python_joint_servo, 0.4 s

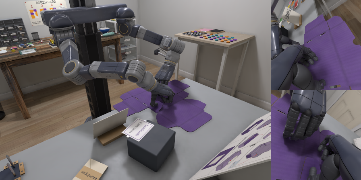R joints 8 72 -58 41 85 -69 -51, 637 10 10, 2 7 -100, 28 96 7, 28, tips 17 17 107, 16 77 107, 6 44 74, -10 40 66, -21 39 60. L joints 34 70 -72 74 91 -73 -44, 544 88 17, 1 0 -100, -22 98 0, 52, tips 16 -14 124, 21 -82 125, 4 -80 125, -12 -81 122, -28 -82 110. Torso joints 446. Base. Camera 1104 -467 473, -71 50 -50, 60 80 -5
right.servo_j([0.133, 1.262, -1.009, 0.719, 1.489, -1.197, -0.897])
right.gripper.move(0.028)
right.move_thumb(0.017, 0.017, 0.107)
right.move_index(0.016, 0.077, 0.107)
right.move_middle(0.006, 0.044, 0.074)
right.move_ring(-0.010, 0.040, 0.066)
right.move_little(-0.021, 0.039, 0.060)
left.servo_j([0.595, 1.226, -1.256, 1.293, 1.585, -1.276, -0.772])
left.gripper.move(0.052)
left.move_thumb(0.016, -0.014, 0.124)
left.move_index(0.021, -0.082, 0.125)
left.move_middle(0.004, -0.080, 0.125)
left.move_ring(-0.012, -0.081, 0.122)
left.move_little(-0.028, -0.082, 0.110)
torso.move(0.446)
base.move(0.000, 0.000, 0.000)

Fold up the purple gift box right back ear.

right.servo_j([0.174, 1.294, -0.986, 0.770, 1.487, -1.258, -0.864])
right.gripper.move(0.029)
right.move_thumb(0.016, 0.016, 0.107)
right.move_index(0.016, 0.078, 0.108)
right.move_middle(0.006, 0.044, 0.075)
left.servo_j([0.598, 1.187, -1.273, 1.275, 1.575, -1.251, -0.811])
left.gripper.move(0.037)
left.move_thumb(0.012, -0.023, 0.123)
left.move_index(0.021, -0.083, 0.126)
left.move_ring(-0.012, -0.080, 0.122)
torso.move(0.444)
